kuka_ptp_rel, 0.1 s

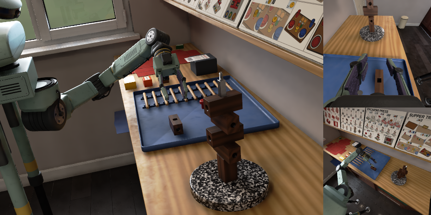R joints -63 80 60 108 51 82 -138, 653 -76 148, -5 -82 -58, -100 6 0, 50. Torso joints 586. Base. Camera 384 -1121 564, 19 90 -39, 96 -26 -13

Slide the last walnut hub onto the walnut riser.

PTP_REL {A1 -1.43, A2 -2.01, A3 1.25, A4 0.07, A5 0.35, A6 0.94, A7 2.14}
